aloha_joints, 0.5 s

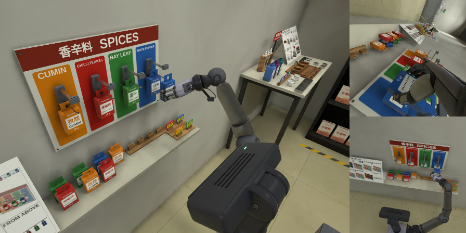R joints 126 57 108 67 -63 -78 -89, 535 -271 1105, 87 0 -49, 0 100 0, 54, tips 13 7 104, 17 73 105, 3 73 106, -11 73 102. Torso joints 491. Base. Camera 32 271 1522, 53 -61 -58, -73 -68 4
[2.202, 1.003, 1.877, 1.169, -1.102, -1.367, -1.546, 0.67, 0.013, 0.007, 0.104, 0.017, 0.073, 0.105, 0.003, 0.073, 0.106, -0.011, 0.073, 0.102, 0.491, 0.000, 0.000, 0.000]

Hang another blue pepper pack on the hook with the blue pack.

[2.174, 0.918, 1.856, 1.035, -1.103, -1.347, -1.645, 0.48, 0.012, 0.016, 0.104, 0.017, 0.069, 0.105, 0.003, 0.070, 0.105, -0.011, 0.072, 0.102, 0.491, 0.000, 0.000, 0.000]
